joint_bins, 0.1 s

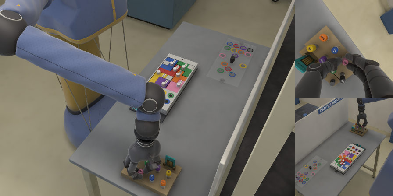R joints 114 45 -132 87 -70 16 -111, 828 -481 912, -3 -6 -100, -51 -86 7, 9, tips 0 -16 177, 15 13 178, -15 18 178. Torso joints 673. Base. Camera 1201 -902 1916, -43 52 -74, 76 65 1

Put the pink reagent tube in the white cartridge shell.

128 128 128 128 128 128 128 12 128 128 128 128 127 128 128 128 128 128 128 128 128
